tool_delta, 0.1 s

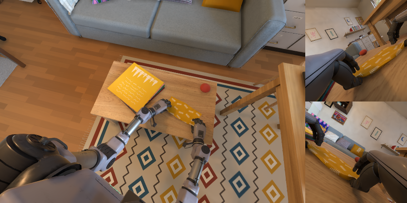R 286 876 177, 5 80 60, 24 -59 77, 22, tips 15 29 124, 22 66 125, 5 66 125, -12 66 122, -32 67 110. L 112 876 292, 53 80 27, -62 59 -52, 22, tips 15 -29 124, 22 -66 125, 5 -66 126, -12 -66 122, -32 -66 110. Base. Camera 1319, 0 93 36, 100 0 0

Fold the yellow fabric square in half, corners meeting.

R506489483503502497502t499498500i500500500m500500500r500500500l500499500 L507512483497502504502t499503500i500500500m500499500r501501500l500500500 B500500500
